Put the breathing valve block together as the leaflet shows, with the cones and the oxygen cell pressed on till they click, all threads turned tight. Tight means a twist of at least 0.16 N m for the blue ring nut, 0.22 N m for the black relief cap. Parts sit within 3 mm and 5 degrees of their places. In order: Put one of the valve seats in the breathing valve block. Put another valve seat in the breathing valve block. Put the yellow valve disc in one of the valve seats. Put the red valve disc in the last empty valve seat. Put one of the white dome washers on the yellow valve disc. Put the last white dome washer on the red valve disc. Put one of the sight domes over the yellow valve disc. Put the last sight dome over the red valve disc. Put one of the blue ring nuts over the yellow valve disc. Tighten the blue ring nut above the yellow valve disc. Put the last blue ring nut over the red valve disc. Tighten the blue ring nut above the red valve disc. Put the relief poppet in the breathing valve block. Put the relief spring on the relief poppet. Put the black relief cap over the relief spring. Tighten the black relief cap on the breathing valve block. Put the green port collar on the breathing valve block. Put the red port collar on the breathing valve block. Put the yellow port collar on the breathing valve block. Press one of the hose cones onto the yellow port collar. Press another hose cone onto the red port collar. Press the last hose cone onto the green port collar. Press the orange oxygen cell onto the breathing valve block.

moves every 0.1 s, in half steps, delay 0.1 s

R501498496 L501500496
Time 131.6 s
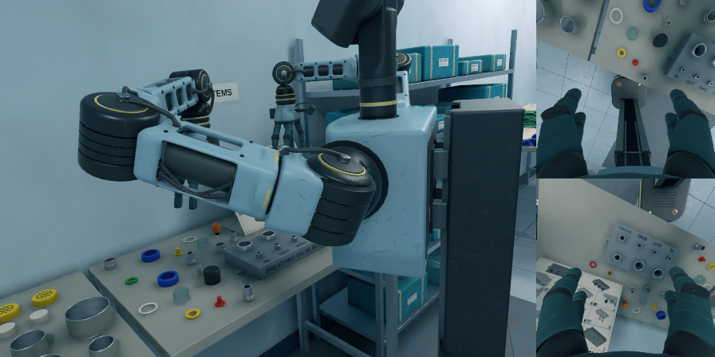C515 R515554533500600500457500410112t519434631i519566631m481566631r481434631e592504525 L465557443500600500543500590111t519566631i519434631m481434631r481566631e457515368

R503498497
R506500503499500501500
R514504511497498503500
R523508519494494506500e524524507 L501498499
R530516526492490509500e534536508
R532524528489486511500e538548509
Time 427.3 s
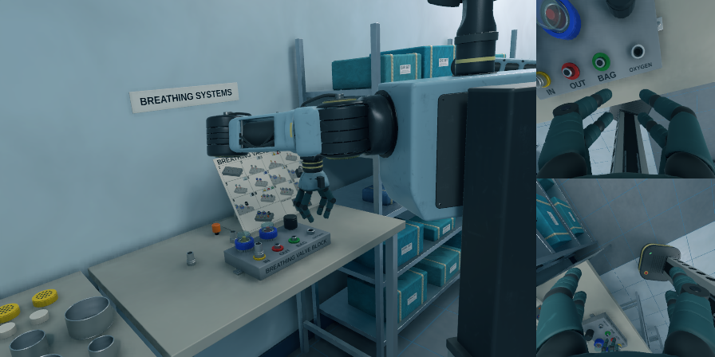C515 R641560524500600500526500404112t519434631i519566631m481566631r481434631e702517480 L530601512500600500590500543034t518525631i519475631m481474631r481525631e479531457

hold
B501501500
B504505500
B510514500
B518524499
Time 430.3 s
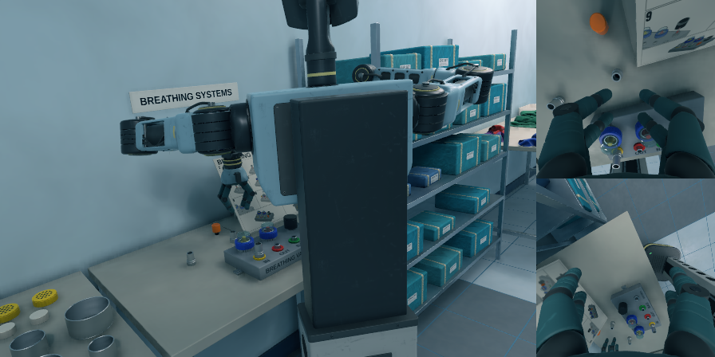C515 R580560558500600500526500403112t519434631i519566631m481566631r481434631e641517513 L469601547500600500590500543034t518525631i519475631m481474631r481525631e417531492

L484556490500498500500
L479574488500496500500
L479572488
L484554490
L491530494
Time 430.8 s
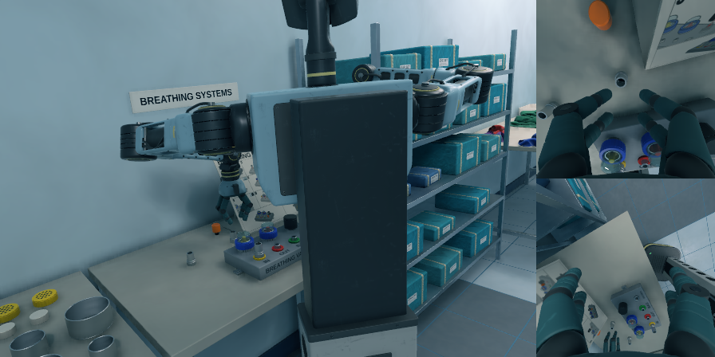C515 R580560558500600500526500403112t519434631i519566631m481566631r481434631e641517513 L466613545500600500590500544034t518525631i519475631m481474631r481525631e417535491

hold
hold
L500500497
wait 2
L499510496
L497520494
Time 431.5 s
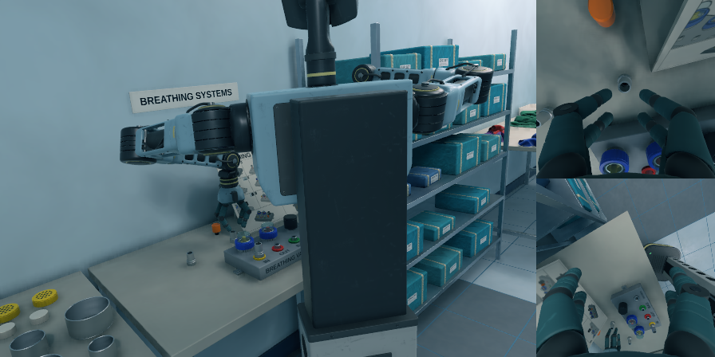C515 R580560558500600500526500403112t519434631i519566631m481566631r481434631e641517513 L465616545500600500590500544034t518525631i519475631m481474631r481525631e417536491

L497534494
L499542496
L500544497
L500538497
hold
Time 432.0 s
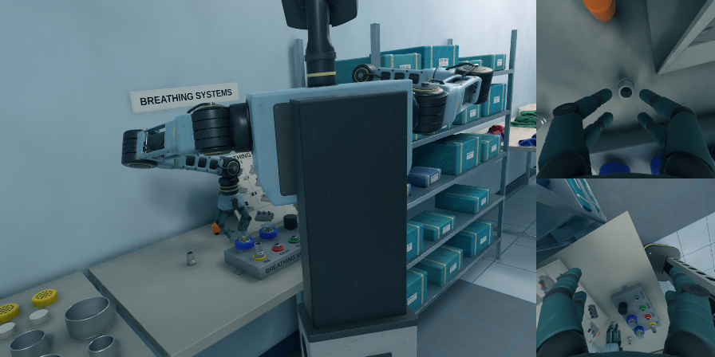C515 R580560558500600500526500403112t519434631i519566631m481566631r481434631e641517513 L465624545500600500590500544034t518525631i519475631m481474631r481525631e418539491

L500510497
hold
Lt500495500i500504500m500504500r500495500
hold
Lt500495500i500504500m500504500
